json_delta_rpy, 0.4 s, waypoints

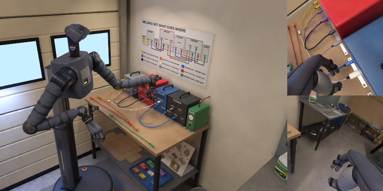R 289 -200 985, 16 10 -98, 86 -50 9, 23, tips 15 28 124, 24 66 126, 6 66 125, -10 41 66, -22 39 60. L 522 489 969, 40 -15 -90, 75 -51 42, 23, tips 15 -28 125, 24 -66 126, 6 -66 125, -10 -41 66, -21 -39 59. Base. Camera 824 -1387 1938, -19 88 -44, 97 22 3

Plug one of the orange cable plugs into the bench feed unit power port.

{"right": {"position": {"x": 0.1, "y": -0.3, "z": 0.0}, "thumb": {"thumb_x": 0.1, "thumb_y": 0.1, "thumb_z": 0.0}, "index": {"index_x": 0.0, "index_y": -0.3, "index_z": 0.0}, "middle": {"middle_x": 0.5, "middle_y": 0.0, "middle_z": 0.0}, "ring": {"ring_x": 0.0, "ring_y": 0.2, "ring_z": -0.6}, "little": {"little_x": 0.2, "little_y": 0.0, "little_z": 0.1}}, "left": {"position": {"x": -36.0, "y": -44.1, "z": 4.6}, "rotation": {"roll": 1.6, "pitch": 2.2, "yaw": -11.4}, "grip": 0.25, "thumb": {"thumb_x": -0.3, "thumb_y": 0.7, "thumb_z": 0.0}, "index": {"index_x": 0.0, "index_y": -0.1, "index_z": 0.0}, "middle": {"middle_x": -0.2, "middle_y": 0.2, "middle_z": 0.0}, "ring": {"ring_x": 0.0, "ring_y": -0.1, "ring_z": -0.1}, "little": {"little_x": 0.2, "little_y": -0.2, "little_z": -0.4}}}
